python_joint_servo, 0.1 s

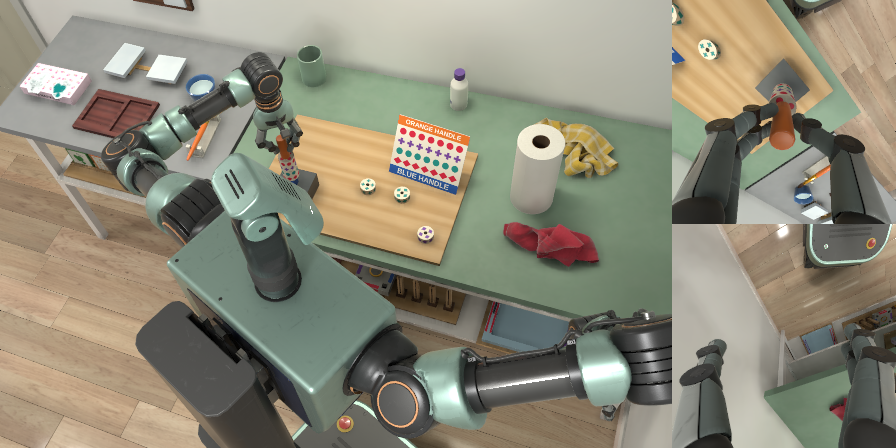R joints -46 136 124 91 -29 -37, 374 -356 154, 0 0 -100, 0 100 0, 126, tips 0 -75 146, 12 74 147, -12 74 147. L joints 1 68 109 70 -98 -6, 414 468 209, 0 0 -100, -92 40 0, 12, tips 0 16 145, 12 -14 146, -12 -14 147. Torso joints 720. Base. Camera -185 -492 1516, 33 45 -83, 68 -72 -12
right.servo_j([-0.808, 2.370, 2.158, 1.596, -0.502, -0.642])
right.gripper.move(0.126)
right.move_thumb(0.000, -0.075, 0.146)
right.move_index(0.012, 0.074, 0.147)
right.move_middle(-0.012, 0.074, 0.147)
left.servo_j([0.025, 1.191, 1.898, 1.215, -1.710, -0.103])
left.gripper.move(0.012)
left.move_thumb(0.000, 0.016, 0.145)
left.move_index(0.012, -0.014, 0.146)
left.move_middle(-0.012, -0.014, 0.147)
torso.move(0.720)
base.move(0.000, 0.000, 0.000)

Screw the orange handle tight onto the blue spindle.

right.servo_j([-0.808, 2.369, 2.158, 1.595, -0.502, -0.642])
left.servo_j([0.035, 1.183, 1.891, 1.211, -1.720, -0.616])
left.gripper.move(0.000)
left.move_thumb(0.000, -0.001, 0.138)
left.move_index(0.012, -0.001, 0.141)
left.move_middle(-0.012, -0.001, 0.141)
